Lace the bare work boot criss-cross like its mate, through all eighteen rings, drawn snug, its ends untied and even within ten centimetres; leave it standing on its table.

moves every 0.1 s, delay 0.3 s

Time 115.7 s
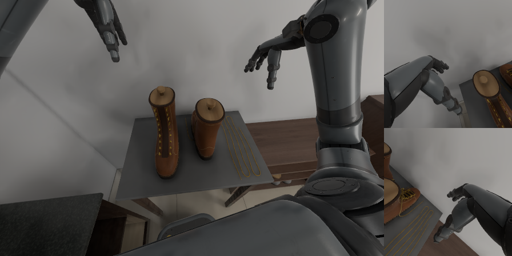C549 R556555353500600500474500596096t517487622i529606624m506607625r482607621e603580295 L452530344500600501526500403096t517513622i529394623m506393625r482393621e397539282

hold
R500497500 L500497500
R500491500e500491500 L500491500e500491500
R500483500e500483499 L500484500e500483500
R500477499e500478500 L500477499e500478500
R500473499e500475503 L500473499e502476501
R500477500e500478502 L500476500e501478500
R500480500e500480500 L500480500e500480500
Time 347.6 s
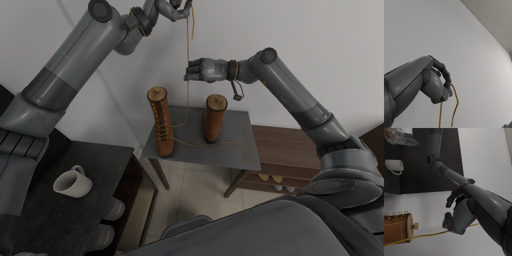C549 R497561362421539548438446443003t517532607i525560609m506544575r487540567e604581292 L499515374597517519496584445000t517460608i524450609m506455565r487458558e404562287

R493504502 L483548503
R490506504500499501500 L483544503e507526488
R489507505 L485536502
R489508506 L486528501
R488508506501500500500 L489521500
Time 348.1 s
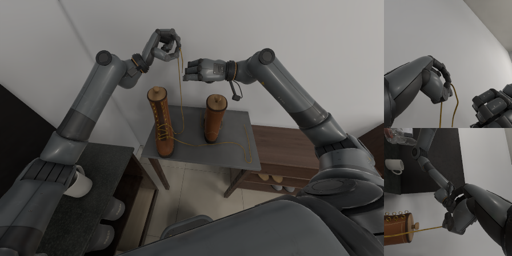C549 R496562363421539548438446443003t517532607i525560609m506544575r487540567e603581293 L489542376597517519496584445000t517460608i524450609m506455565r487458558e408586279

R489508505 L490516499
R491506504 L491512499
R494504502500500501500 L493508500
R497502501 L497504500
hold
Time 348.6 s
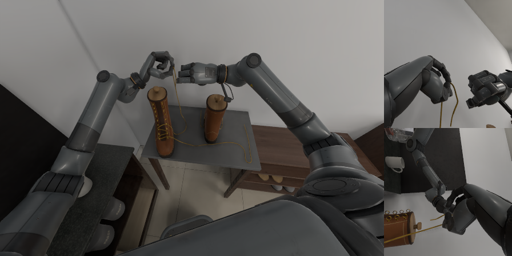C549 R490566366421538548439446442003t517532607i525560609m506544575r487540567e598584297 L482557377597517519496584445000t517460608i524450609m506455565r487458558e410594275

hold
hold
hold
hold
hold
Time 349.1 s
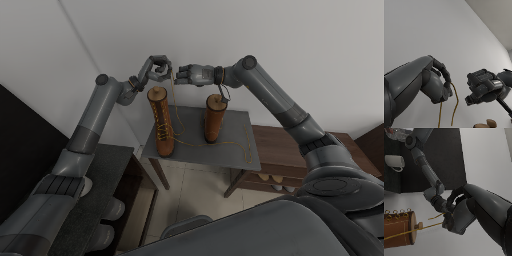C549 R488567367420537548440445442003t517532607i525560609m506544575r487540567e597585298 L480560377597517519496584445000t517460608i524450609m506455565r487458558e410595274

hold
hold
hold
hold
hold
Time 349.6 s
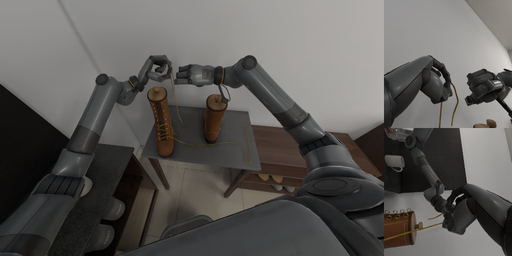C549 R488567367420537548440445442003t517532607i525560609m506544575r487540567e597585298 L480560377597517519495584445000t517460608i524450609m506455565r487458558e410595274

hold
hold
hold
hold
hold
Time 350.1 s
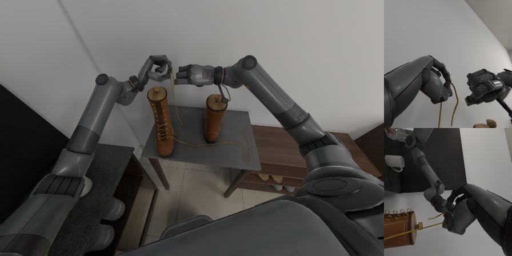C549 R488567367420537548440445442003t517532607i525560609m506544575r487540567e597585298 L480559377597517519495584445000t517460608i524450609m506455565r487458558e410595274

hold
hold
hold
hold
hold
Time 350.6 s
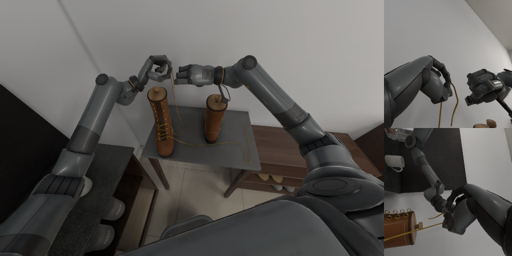C549 R488567367420537548440445442003t517532607i525560609m506544575r487540567e597585298 L480559377597517519495584445000t517460608i524450609m506455565r487458558e410595274

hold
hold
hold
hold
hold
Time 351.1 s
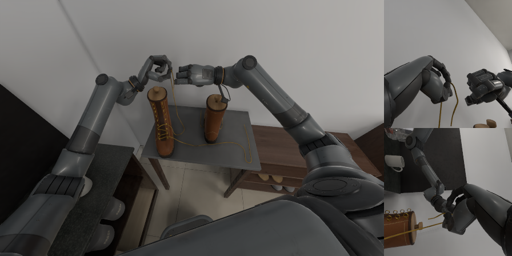C549 R488567367420537548440445442003t517532607i525560609m506544575r487540567e597585298 L480559377597517519495584445000t517460608i524450609m506455565r487458558e410595274

R499500500502502501500
R498501500503505502500
R497502499506509503500
R496503498508512505500e508504487
R495504498509513506500e508504487
R494504499510514506500
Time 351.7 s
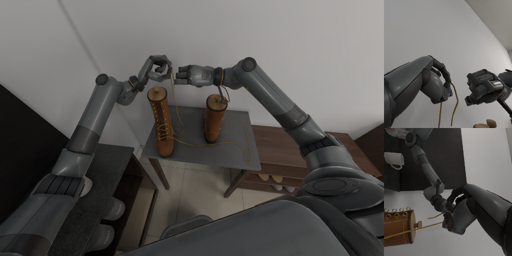C549 R488568367422535551439446443003t517532607i525560609m506544575r487540567e598586297 L480560377597517519495584445000t517460608i524450609m506455565r487458558e410595274

R493504500510515506500
R493503501510514506500
R493503503508510505500
R493502505505507503500
R493501507
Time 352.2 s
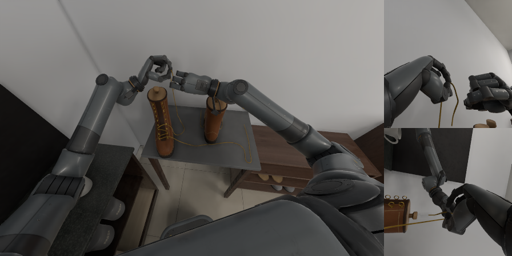C549 R485569368435517574430449450003t517532607i525560609m506544575r487540567e601588291 L480560377597517519495584445000t517460608i524450609m506455565r487458558e410595274

R494501507
R496501505500501500500
R498500503
R500500501500500500500
hold
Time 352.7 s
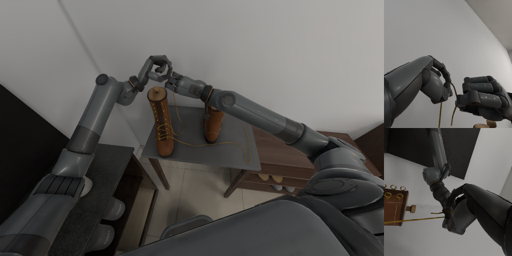C549 R482570371443508582427449454003t517532607i525560609m506544575r487540567e601585294 L480560377597517519496584445000t517460608i524450609m506455565r487458558e410595274

hold
hold
hold
Rt500503500i500497500
Rt500506500i500495500
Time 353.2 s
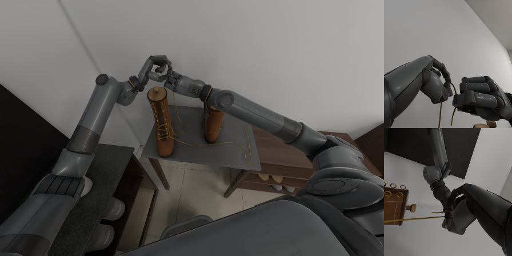C549 R481570372444508582427449455003t517532607i525560609m506544575r487540567e600584294 L480560377597517519495584445000t517460608i524450609m506455565r487458558e410595274

hold
Ri500495500
Rt500502500i500495500
Rt500503500i500495500
Ri500495499
Rt500504500i499495499
Rt500505500i500494498
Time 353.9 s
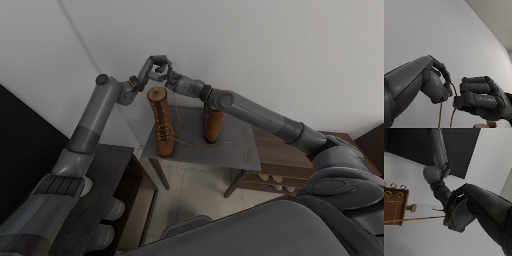C549 R481570372444508582427449455000t517538607i525554609m506544575r487540567e601584294 L480560377597517519495584445000t517460608i524450609m506455565r487458558e410595274

Rt500502499i500497499
Rt501505497i500495496m500500498r500500498
Rt501505497i500494496m500500497r500500497
hold
Rm500500497r500500497
Rm500500497r500500497
R499499498m500500497r500500497
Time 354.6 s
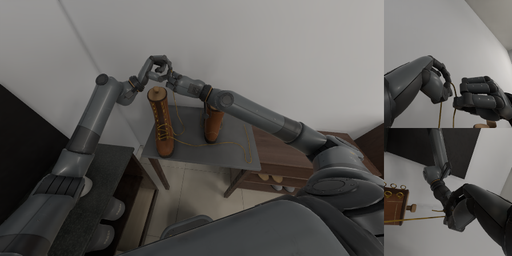C549 R482570372444508582427449455000t517539608i524550609m506544573r487540565e601584294 L480560377597517519495584445000t517460608i524450609m506455565r487458558e410595274

R498498496m500500497r500500497
R497497495m500500497r500500497
R496497495m500500497r500501498
R498497496m500500497
Rr500501499
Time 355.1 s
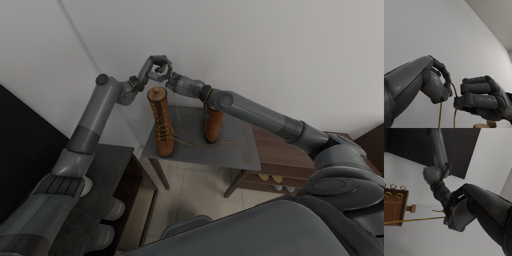C549 R481570371444508582427449455000t517539608i524550609m506544569r487540561e601582295 L480560377597517519495584445000t517460608i524450609m506455565r487458558e410595274

Rr500501499
R499500500r500501499
hold
R500500500
hold
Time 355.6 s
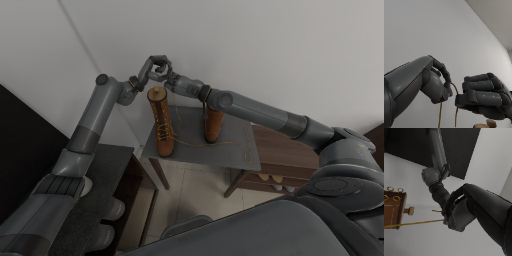C549 R480569370444508582427449455000t517539608i524550609m506544565r487542558e603577297 L480560377597517519495584445000t517460608i524450609m506455565r487458558e410595274

Lt500498498i500501498m500501502r500500502
Lt500503499i500495499m500501506r500501505
Lt500507500i501491500m500501508r500501505
Lt501507500i501491500m500500507r500500506
Lt501506500i501493500m500500505r500501504
Lt500502500i500497500r500501503
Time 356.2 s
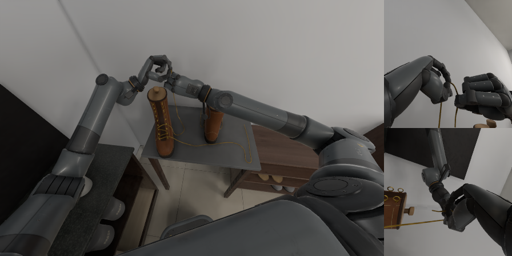C549 R480569370444508582427449455000t517539608i524550609m506544565r487542558e602577297 L480560377597517519495584445000t517461607i524448609m506456567r487458560e410595274

hold
Li500501500
hold
hold
L498500499499500502500
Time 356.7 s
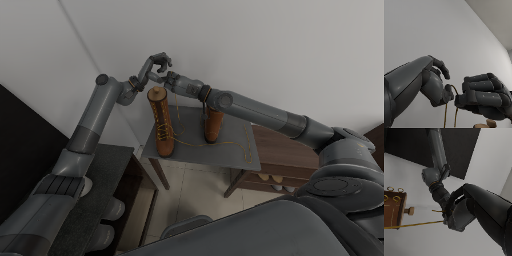C549 R480569370444508582427449455000t517539608i524550609m506544565r487542558e602577297 L480560377597517519495584445004t517468607i525439609m506456575r487460566e410595274

L495500499499500504500
R500500499500500501500 L489500498498500508500
R501502497499500502500 L483501496497499512500
R502505492497502505500 L480504495495498514500e468475492
R503508487495503509500e503513488 L481507495493496514500
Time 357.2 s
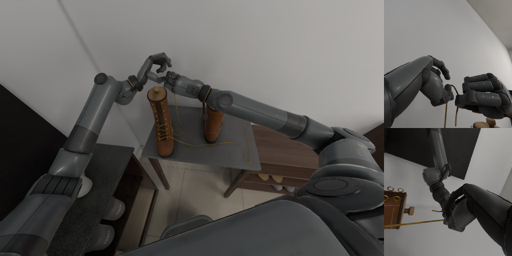C549 R480569370444508582427449455000t517539608i524550609m506544565r487542558e602578297 L479560377596520518493583445003t517468608i525440608m506456575r487460566e408594274

R505511483492504512500e501523481 L483510494490493511500
R506513480491506514500e500528476 L486514494488490508500
R507515478490507515500e499530473 L487518494488488505500
R506514479490506514500 L487520494489487504500
R505512483492505512500 L489518494491488503500
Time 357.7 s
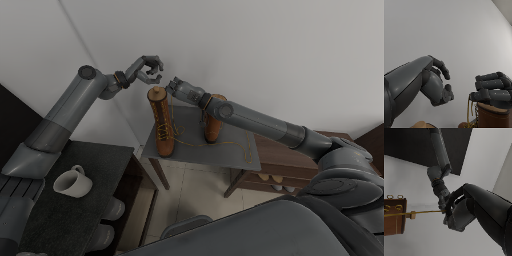C549 R482573365446508584432437462000t517539608i524550609m506544565r487542558e603585291 L470564374588544520479572434003t517468608i525440608m506456575r487460566e393581269

R504510486493504510500 L492515495494490502500
R504509487494504509500 L493514495495492501500e495433498
R505510486493505510500 L489517494495490500500e501434500
R505513482491506512500 L483522493495487500500e505446499
R504516481490506513500 L481526493496487501500
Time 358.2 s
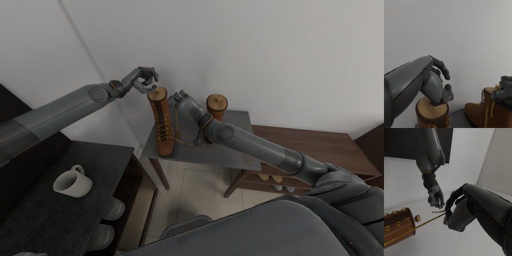C549 R485580355453510588447417481000t517539608i524550609m506544565r487542558e602598278 L464573372579554529490558419003t517468608i525440608m506456575r487460566e380557261

R503518485489507514500 L482526493498488500500
R501522491489507514500 L483527492499490499500
R499526496489507513500 L483526493500493498500
R498527498489508513500 L484526493501495496500
R498527499489508513500 L484526493501497495500
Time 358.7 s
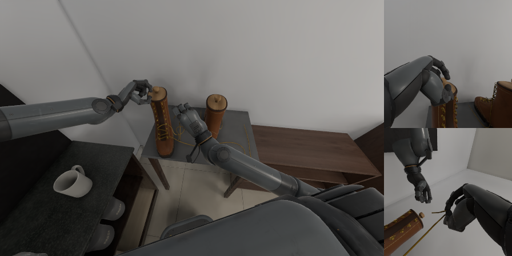C549 R487588346460515591466406501000t517539608i524550609m506544565r487542558e596609262 L455585369572555542509553416003t517468608i525440608m506456575r487460566e381534261

R497527499489508513500 L484526493501500495500
R498528499489508513500 L483525494501502495500
R498528499488508512500 L482526495501503494500e496524493
R498527500488508512500e478509489 L482526495500505493500
R496524502488509512500 L483525495498508493500
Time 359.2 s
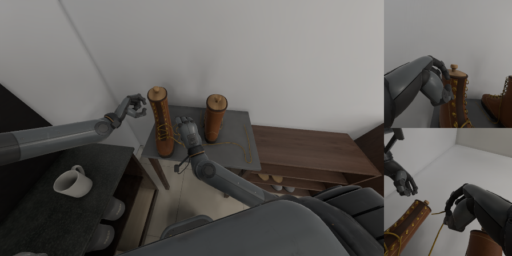C549 R487603345469525592493403524000t517539608i524550609m506544565r487542558e585618252 L446598365572550549520553417003t517468608i525440608m506456575r487460566e377545257

R494521505488509512500 L483526495496510492500
R490515510488509511500 L484525496494510492500
R486508516488510511500e467508512 L487523497493511493500
R483503521488510511500e469505529 L494519500493510494500
R481500523488509510500e469502536 L502516504494507496500
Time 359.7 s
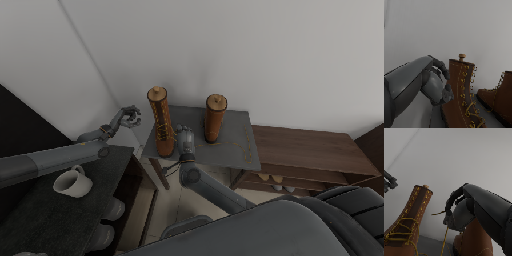C549 R485617345476538589521412543000t517539608i524550609m506544565r487542558e571623246 L436612362583541538516548414003t517468608i525440608m506456575r487460566e377556255

R479498521489508509500e469499535 L510510508497503498500
R478497517491507507500e470497531 L515506510
R479497512494505505500e476495528 L516504510
R479497508496502502500e483493526 L514503508
R483498505e490494521 L509502506500500500500
